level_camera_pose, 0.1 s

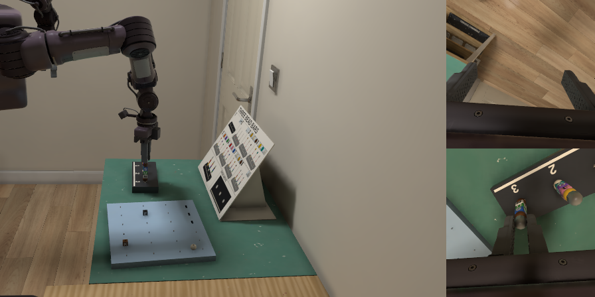R -213 645 1526, 0 100 0, 20 0 98, 15. L -644 445 1842, 0 100 0, -61 0 79, 110. Base. Camera 764, 3 36 93, 100 -8 0
R447661631500600500520500598015 L339611711500600500439500579110 B500500500

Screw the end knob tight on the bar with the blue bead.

R447661631500600500528500596010
